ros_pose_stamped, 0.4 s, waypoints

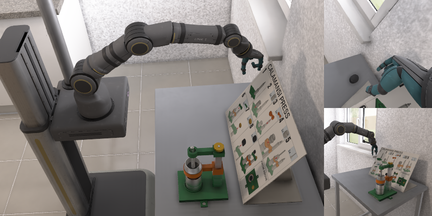R 675 61 1010, -1 -1 -100, 96 27 -1, 33, tips 12 8 104, 13 70 106, 6 36 62. Base. Camera 383 -985 1896, -4 70 -71, 100 -1 -8
pose: {position: {x: 0.6754, y: 0.0614, z: 1.0096}, orientation: {x: -0.604, y: -0.797, z: 0.007, w: 0.001}}
gripper: {position: 0.0327}
thumb: {thumb_x: 0.0124, thumb_y: 0.0081, thumb_z: 0.1044}
index: {index_x: 0.0129, index_y: 0.0704, index_z: 0.1055}
middle: {middle_x: 0.0056, middle_y: 0.0364, middle_z: 0.0622}
base: {forward: 0.0000, left: 0.0000, turn_left: 0.000}

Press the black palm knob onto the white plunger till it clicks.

pose: {position: {x: 0.7076, y: 0.0782, z: 0.8861}, orientation: {x: -0.509, y: -0.861, z: 0.000, w: -0.001}}
thumb: {thumb_x: 0.0126, thumb_y: 0.0081, thumb_z: 0.1044}
index: {index_x: 0.0136, index_y: 0.0704, index_z: 0.1054}
middle: {middle_x: 0.0056, middle_y: 0.0364, middle_z: 0.0623}
base: {forward: 0.0001, left: -0.0001, turn_left: 0.000}
